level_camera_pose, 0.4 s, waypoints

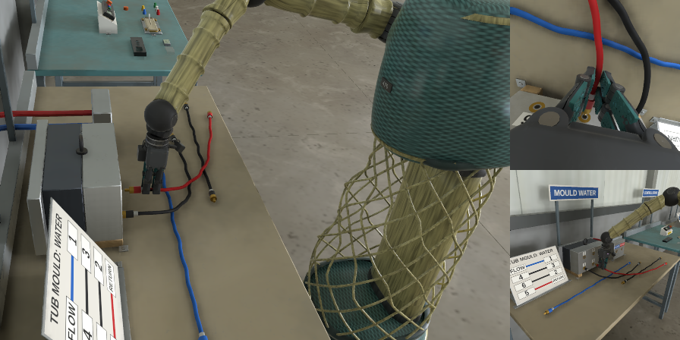R -197 852 1163, -10 99 -3, 28 0 -96, 12. Camera 925, 7 54 84, 99 -12 0
R451713541490599497528500404012

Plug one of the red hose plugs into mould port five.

R447714539490599497527500404000
